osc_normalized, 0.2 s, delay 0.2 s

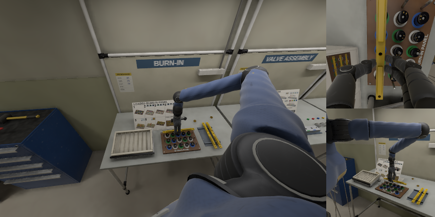R 571 -531 88, -2 -1 -100, -86 51 1, 16, tips 0 -21 176, 15 17 178, -15 18 177. Base. Camera 125 -60 888, 62 -45 -64, -59 -81 0

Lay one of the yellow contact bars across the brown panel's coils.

[0.000, 0.003, -0.011, 0.000, 0.000, 0.000, 0.98, 0.000, 0.000, 0.000, 0.000, 0.000, 0.000, 0.000, 0.000, 0.000, 0.000, 0.000, 0.000]
